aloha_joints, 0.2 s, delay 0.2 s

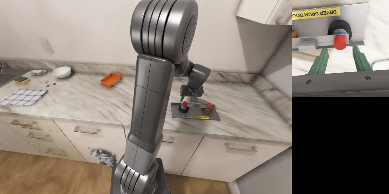R joints 39 24 93 10 48 -33, 411 -329 112, 29 -6 -96, 21 98 0, 48. Torso joints 466. Base. Camera -85 -13 600, 75 -10 -66, -13 -99 0
[0.682, 0.414, 1.628, 0.180, 0.841, -0.573, 0.43, 0.466, 0.000, 0.000, 0.000]

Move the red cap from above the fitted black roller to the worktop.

[0.682, 0.422, 1.635, 0.183, 0.825, -0.576, 0.43, 0.466, 0.000, 0.000, 0.000]
